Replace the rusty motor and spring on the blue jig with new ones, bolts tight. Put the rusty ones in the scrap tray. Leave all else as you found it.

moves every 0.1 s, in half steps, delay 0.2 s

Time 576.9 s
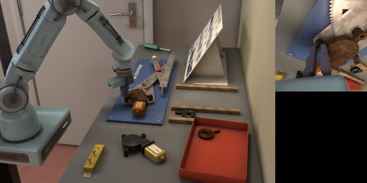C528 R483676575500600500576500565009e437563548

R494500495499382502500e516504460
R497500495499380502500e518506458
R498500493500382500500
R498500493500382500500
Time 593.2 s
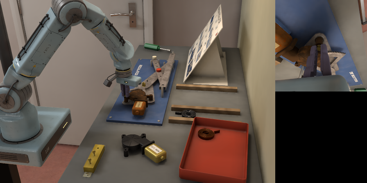C528 R482675574500600500413500549008e444567530

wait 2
R500496500
R500500500498500499510
R500500500500500500504
R500502500500508500500
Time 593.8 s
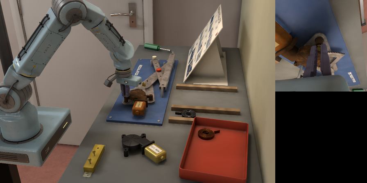C528 R482675574500600501412499548008e444567529

R503502500500548500500
R499502504500590500500
R498500503500612500500
R499500502499614502500
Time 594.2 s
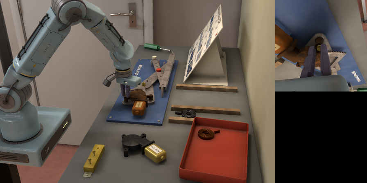C528 R482675574500600500427500568012e443566533

R500500500500586500500
R500500500500554500488
R500500500500528500500
hold
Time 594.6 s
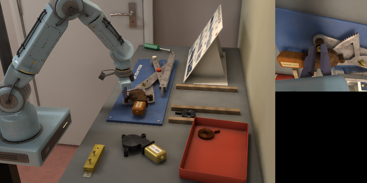C528 R482675575500600500491500600012e440564539

hold
hold
hold
R500500500500494500500
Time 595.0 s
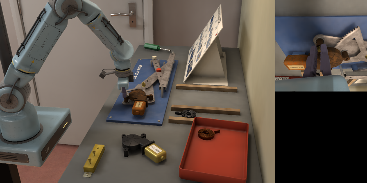C528 R482675575500600500499500600008e439564539

R500502497500454500500
R498500496500410500500e517508465
R499502494500390500500
R501502493500386500500
